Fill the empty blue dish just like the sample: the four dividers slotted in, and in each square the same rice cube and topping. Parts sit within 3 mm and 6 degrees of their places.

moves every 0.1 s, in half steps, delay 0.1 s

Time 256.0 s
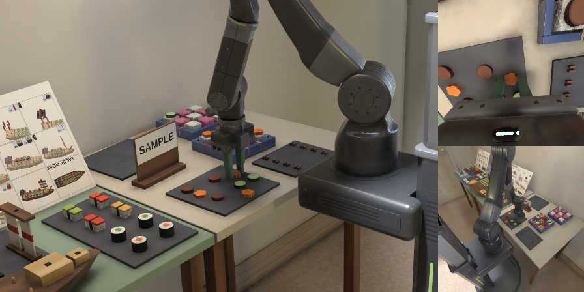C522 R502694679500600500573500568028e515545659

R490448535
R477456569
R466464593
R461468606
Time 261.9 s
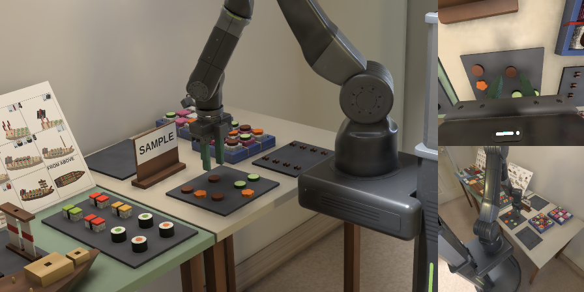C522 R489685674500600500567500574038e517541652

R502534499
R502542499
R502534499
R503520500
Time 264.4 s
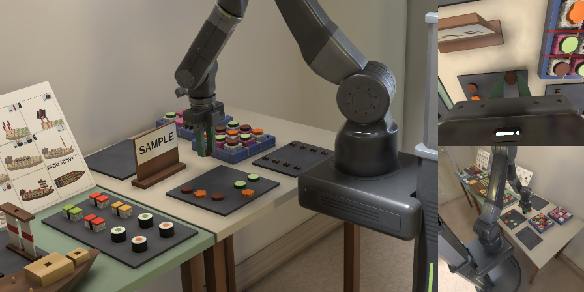C522 R483682697500600499567500574026e517545667

R470482614
R471486615
R471488615
R471490612
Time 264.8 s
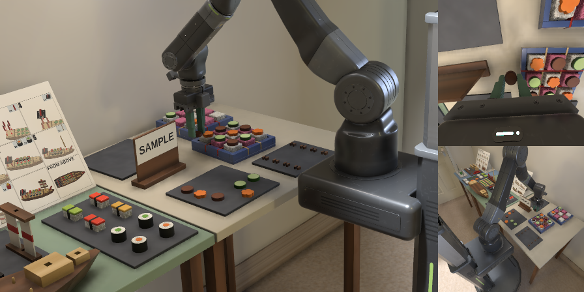C522 R476679723500600499567500574026e516551680

R471494612
R470498614
R470502614
R472504610
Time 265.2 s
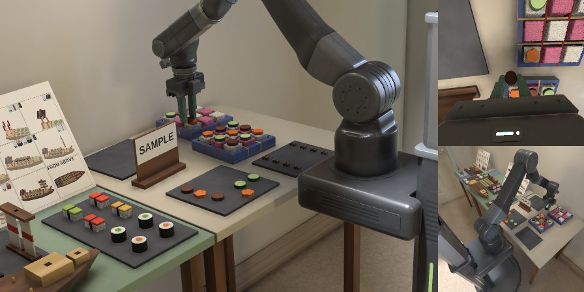C522 R469678748500600499567500574026e513563693

R476508593
R482510569
R492506538
hold
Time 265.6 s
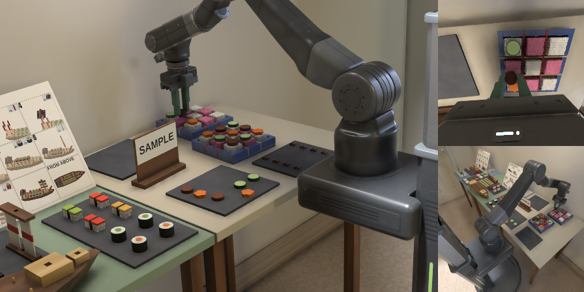C522 R464680767500600499567500574026e511574702

hold
hold
R500516500
R500532500
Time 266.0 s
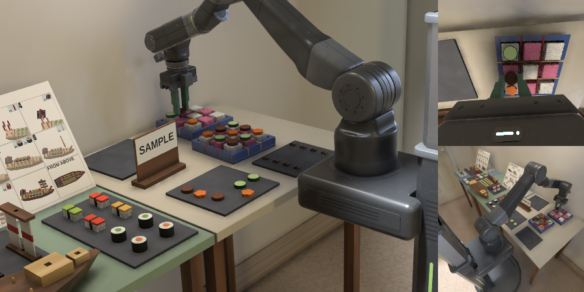C522 R464680767500600500567500574026e510575703

R502528499
R500514497500500500512
R500506497
hold
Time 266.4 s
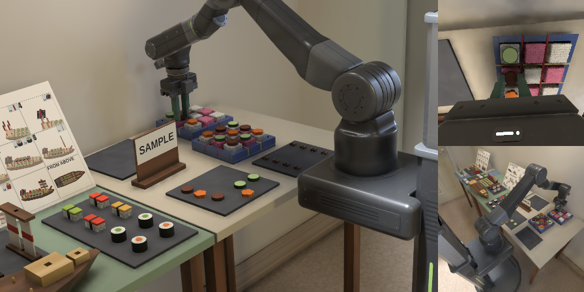C522 R464686767500600500567500574026e509578703

R502500499
hold
hold
hold
R502476499
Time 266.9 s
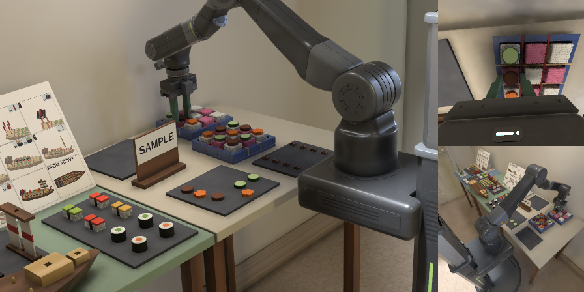C522 R464686767500600500567500574038e509578703

R510458497500500500476
R555464485500504500500
R600484474500508500500
R608504470500508500500
